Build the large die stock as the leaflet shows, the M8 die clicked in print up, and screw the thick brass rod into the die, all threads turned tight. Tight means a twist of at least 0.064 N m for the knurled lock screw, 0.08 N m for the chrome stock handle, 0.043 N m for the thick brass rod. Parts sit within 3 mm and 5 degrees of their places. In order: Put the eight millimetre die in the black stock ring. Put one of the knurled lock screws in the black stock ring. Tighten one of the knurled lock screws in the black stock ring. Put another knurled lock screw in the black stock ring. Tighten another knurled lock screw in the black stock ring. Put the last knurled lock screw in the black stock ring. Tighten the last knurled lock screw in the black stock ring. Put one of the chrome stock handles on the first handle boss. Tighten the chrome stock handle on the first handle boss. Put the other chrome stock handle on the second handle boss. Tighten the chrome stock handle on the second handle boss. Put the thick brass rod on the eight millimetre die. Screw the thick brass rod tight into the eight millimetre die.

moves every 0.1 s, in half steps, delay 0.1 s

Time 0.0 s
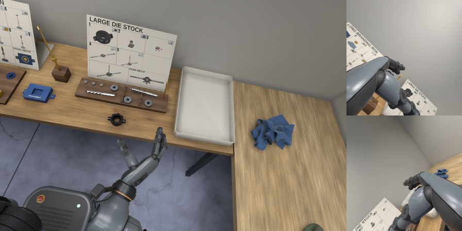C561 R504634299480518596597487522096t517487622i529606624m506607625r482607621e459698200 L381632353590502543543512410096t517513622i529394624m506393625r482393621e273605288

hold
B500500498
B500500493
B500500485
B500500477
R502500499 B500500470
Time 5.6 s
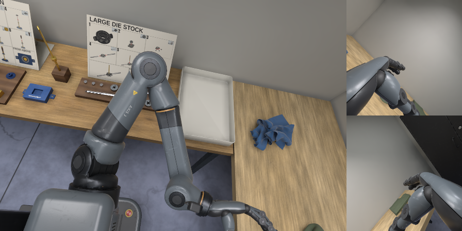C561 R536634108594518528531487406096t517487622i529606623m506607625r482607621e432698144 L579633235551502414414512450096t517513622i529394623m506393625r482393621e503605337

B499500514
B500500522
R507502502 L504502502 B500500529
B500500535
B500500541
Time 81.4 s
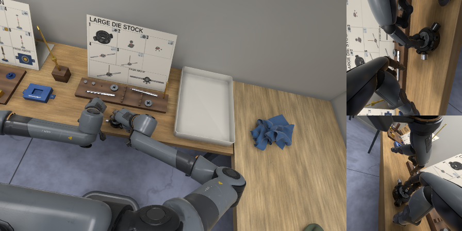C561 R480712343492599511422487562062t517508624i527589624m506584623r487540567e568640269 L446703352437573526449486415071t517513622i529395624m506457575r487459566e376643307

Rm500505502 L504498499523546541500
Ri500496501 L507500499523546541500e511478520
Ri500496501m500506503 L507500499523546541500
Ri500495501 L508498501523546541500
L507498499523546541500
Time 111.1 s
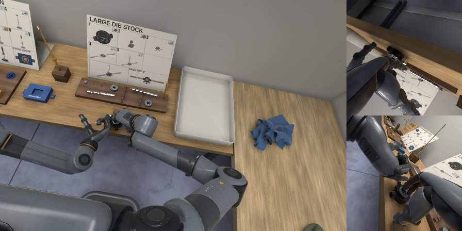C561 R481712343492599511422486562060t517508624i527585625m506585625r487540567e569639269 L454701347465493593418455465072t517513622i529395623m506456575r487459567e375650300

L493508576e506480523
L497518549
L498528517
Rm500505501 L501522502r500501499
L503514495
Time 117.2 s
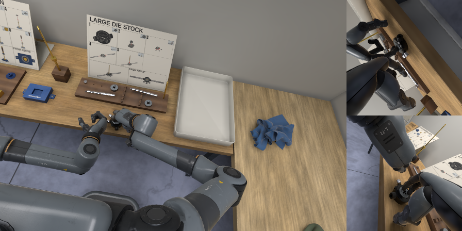C561 R481712343491599511422486561061t517508624i527588625m506585624r487540567e569639269 L448700344433531568426476438035t517490624i526421625m506456575r487460566e375656293

L493504514481456458500t500493500i500506500
Rm500502502 L496504514480456460500t500492500i500504500
Ri499495499 L496506511480454460500t500501500i500503500e517518483
Ri499494499 L499506511478454458500t500497499i499507498m500500499r500500499
L500506513480456460500t500496500i500501500m500500501r500500501
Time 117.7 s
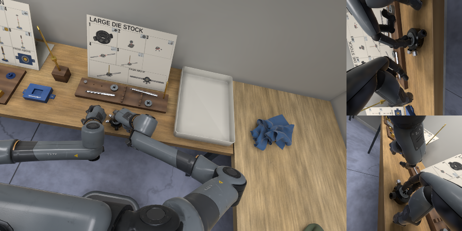C561 R481712343492599511422486562061t517508624i527587625m506584624r487540567e569639269 L446703345432569527452486413018t517479624i525432625m506456575r487460566e380662287

Ri500496500m500503502 L502506512480456460500t500495499i500502499m500501500r500499500
L503506510481454458500t501493499i500504499m500500498r500499499
Ri500497501 L508508509481454458500t500499500i500499500m500500499r500499500
Rm500503503 L508510509480454460500i500497501m500500501r500500501
Rm500504503 L509510508480454460500t499501501
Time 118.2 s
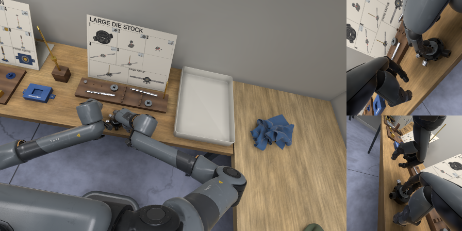C561 R481712343492599511422486562060t517508624i527584624m506584624r487540567e569639269 L448705346463592486487480403010t517473623i525438624m506456573r487459566e387668280

L512510508480456460500m500500501
Rm500504502 L514512507480456460500i500499500
L515512506480454460500e522510477
L517514504480454460500e506506485
L517514504480454460500e500506482
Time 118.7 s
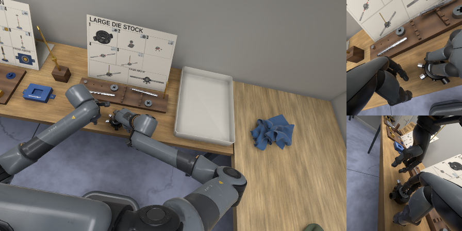C561 R481712343491599511422486562060t517508624i527584625m506585625r487540567e569639269 L453707347513591461517459410013t516474624i525433625m506456575r487459567e395672274

L515514503480454460500e495506481
L515514503481458461500e486504480
Ri500498500 L514516504487468472500e486500486
Rm500505502 L514518504492478481500e494500489
Rm500505501 L515524503495490491500
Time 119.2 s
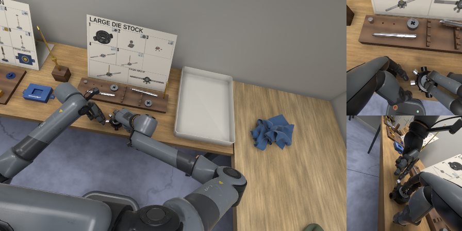C561 R481712343492599511422486562060t517508624i527584625m506585625r487540567e569639269 L459710347558571460530436429013t516474624i525433625m506456575r487459567e393673270

L517526504
L511516504
L504508502
Li500497501
Li500496501
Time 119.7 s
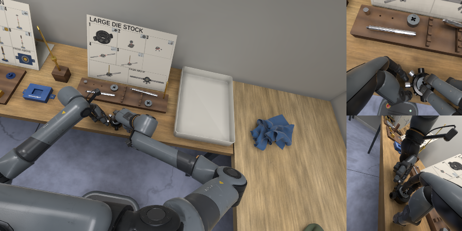C561 R481712343491599511422486562060t517508624i527585625m506585625r487540567e569639269 L463714347563568462530433432012t516474624i525436624m506456575r487459567e394673269

Li500495501
hold
Lt500497500i500499501
L500506503500498500500t501492498i500503499m500500499r500500499
L498508504t501485496i499511497m500500497r500500497
Lt502477492i498519492
Lt502477491i498520491m500500497r500500497
Lt503478492m500500497r500500497
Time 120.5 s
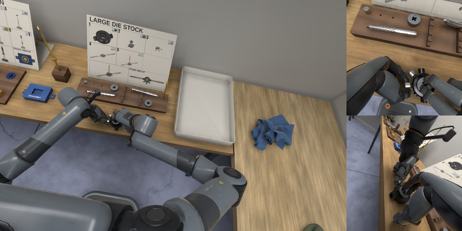C561 R481712343491599511422486562061t517508624i527585625m506585624r487540567e569639269 L463714347563568463531434432001t516467622i525441623m506456572r487459564e394673269

Lt504477491i498520491m500500497r500500497
L497502503514500501500t504475490i498522490m500500497r500500497
L498500501528498503500m500500497r500500497
L499500498539498504500t505473489i498523489m500500497
L497500497549500506500i498524488m500500497r500499497
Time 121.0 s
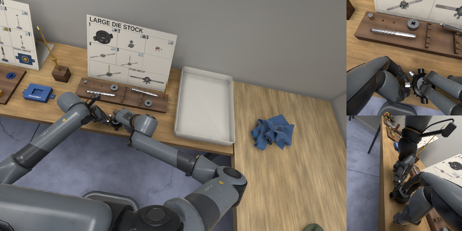C561 R481712343491599511422486562061t517508624i527585625m506586624r487540567e569639269 L463714347563573474533444424000t516466622i525442623m506456568r487459560e393673265

L497500497558500507500
L497502497563500508500m500500497
Ri500496500 L499502496560500507500i498525487m500499498r500499499
Rm500503502 L501502494553500505500
L499502496545500504500e513496443
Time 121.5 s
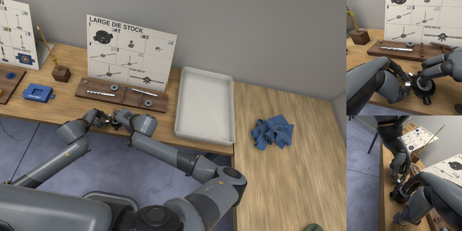C561 R481712343491599511422486562061t517508624i527586625m506586624r487540567e569639269 L462714347557581517536494407000t516464622i525440624m506456564r487458557e389674246

L500500497535500502500e507496461
L500500497521502501500
Lt505477490i498527486
hold
hold
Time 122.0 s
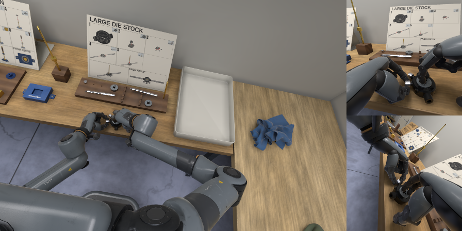C561 R481712343491599511422486561060t517508624i527585625m506585625r487540567e569639269 L462715347555577533536514408000t517463622i525439624m506455564r486458557e391673237

R506512498 Lt504479492i498526487
R506502498 L500498503502502499500
R502502499 L499498508502512499500t504481492i498525488
R500504500m500501501 L499498514500526500500
Rm500501500 L498500520500544500500
Ri500499500 L500500526502558499500e381456626
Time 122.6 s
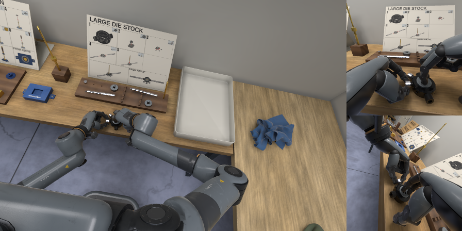C561 R481711343493599510422488562060t517508624i527583625m506587626r487540567e569638270 L462714348558576528527514405000t516463622i525442624m506455564r486458557e385673241

Rm500501499 L503498529500566500500t505480492i498521489e381430658
Ri500501500m500501500 L505498532500568500500i498521490
L507498531500566500500
Ri500502500 L506498529500562500500
Rm500501500 L504498527500554500500
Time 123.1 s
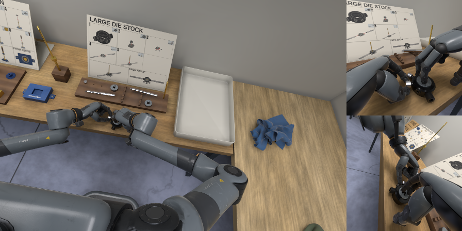C561 R481711343493599509422489562059t517508624i527583625m506585625r487540567e569638270 L465715353565576491468516407000t516464622i525442623m506455564r486458557e360653282

Ri500501500 L502496522498542501500
L501496514500528503500
L498496507501514502500
Rm500498500 Lt503488496i499513495
Lt501498499i500502499
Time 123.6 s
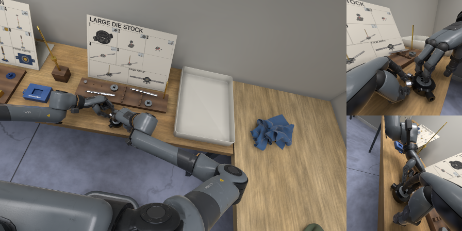C561 R481711343493599509422489562062t517508624i527586625m506587625r487540567e569638270 L466715357557576470438516423000t517464622i525442623m506455564r486458557e365635306

Rm500497500 Lt500501500i500499500
Lt500501500i500499500
Ri500498501m500496500 Lt500501500i500498500
Lt500501500i500498500
Ri500499500 L502500499t501505500i501495500m500501503r500501503
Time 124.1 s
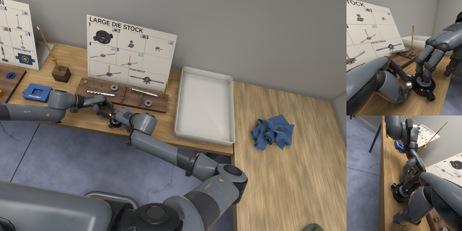C561 R481712343493599509422489562061t517508624i527585625m506587625r487540567e569638270 L466715357557576470438516423005t516468623i525439624m506455564r486458557e365635306

Rm500498500 Lt501506500i501494501m500501507r500501505
Lt501506500m500502507r500501505
Lt500503501i500498501m500500506r500501506
Lm500500505r500501505
Rm500499500
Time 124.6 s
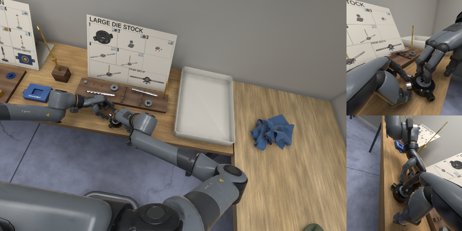C561 R481711343493599509422489562060t517508624i527585625m506584625r487540567e569638270 L466715357557576470438516423013t517475623i525434625m506457571r487459563e365635306

Li500499500
Li500498500r500500501
Rm500500499
L500494503
L490476510501500502500
Rm500501501 L481460521508500506500i500498500
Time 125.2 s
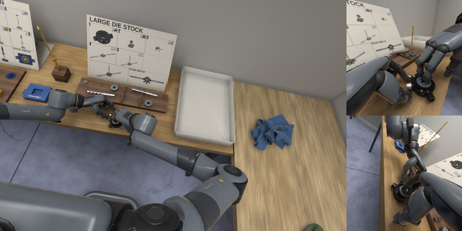C561 R481712342493599509422489562060t517508624i527585625m506584624r487540567e569638270 L465714357557577470438516423014t517475624i525432625m506457574r487460567e365634306

Rm500501501 L471458531524500517500t500501500i500499500
R500500500 L464462538539500528500
R500496500 L461464540545500536500
R498492501 L459466542549500537500
L459470542549502537500
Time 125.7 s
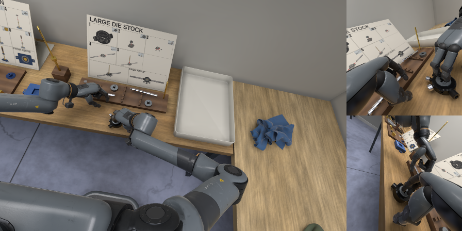C561 R481711342494599509422490562060t517508624i527585625m506585625r487540567e569638270 L455704368537593497434524429015t517475624i525431625m506457574r487460567e358625306

R498502501 L459478542549500537500e489490493
R498510501 L459484544549500537500e494500492
R498514501 L458492543549500537500e497514490
R500516500i500501500 L459502542550500539500e501526489
R502518499 L460508543550500539500e505532491
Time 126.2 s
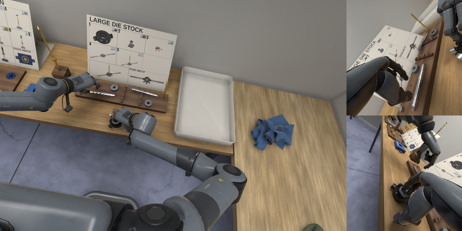C561 R481712343493599509422489562059t517508624i527583625m506584624r487540567e569638271 L443699381503591542424530442015t517476624i525431625m506457574r487460567e355624303

R502518499 L457512546549500537500e510536490
Ri500502500 L459518544546500534500e512538490
Rm500501500 L466522541540500529500
Ri500503501 L477526535528500521500
Rm500502501 L490528529513500510500
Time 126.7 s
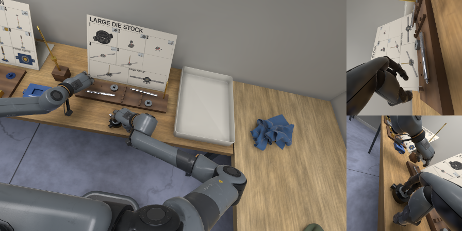C561 R481712343492599510422487562059t517508624i527583624m506584624r487540567e569639270 L432702394478562576415526454015t517476624i525431625m506457574r487460567e358634300

Ri500504501 L498530520
R502518499 L499518511
Ri500505500 L499506506498500501500
hold
hold
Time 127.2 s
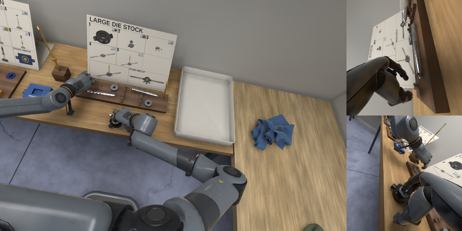C561 R481712343492599510422487562060t517508624i527583625m506585625r487540567e569639270 L431706397476558578414525455015t517476624i525431625m506457574r487460567e362638301

Ri501506500m500499500
hold
L500506503
R502522499 L498516504
Ri501507500 L497524503502500499500
R502524499 L497524503
Rm500499500 L498520504
